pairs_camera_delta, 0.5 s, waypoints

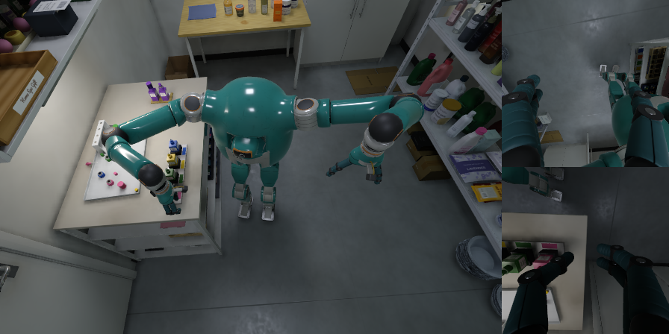R -298 147 931, 6 52 85, 15 84 -52, 33, tips 0 -26 146, 12 25 147, -12 24 147. L 334 28 762, 5 52 85, -99 -10 12, 126, tips 0 75 145, 12 -74 147, -12 -74 147. Base. Camera 1874, -5 -52 -85

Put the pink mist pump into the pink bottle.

R: position x=-195 y=-14 z=+55 rotation rx=-0.7 ry=+0.5 rz=+4.1 grip=+1 thumb thumb_x=+0 thumb_y=+0 thumb_z=+0 index index_x=+0 index_y=+0 index_z=+0 middle middle_x=+0 middle_y=+0 middle_z=+0 | L: position x=-1 y=-1 z=+0 | base forward=+0 left=+0 turn_left=+0.0
